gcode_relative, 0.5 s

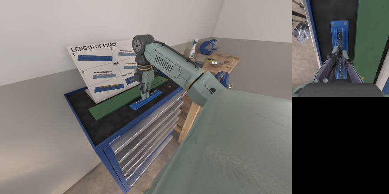R 501 -386 41, 0 0 -100, 99 -11 0, 9. Base. Head -49 37. Camera 213 -66 354, 52 -60 -60, -76 -65 0

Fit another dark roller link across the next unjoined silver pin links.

G91 G1 X-0.1 Y0.1 Z-6.4 A0.0 B0.0 C0.0 S0.5
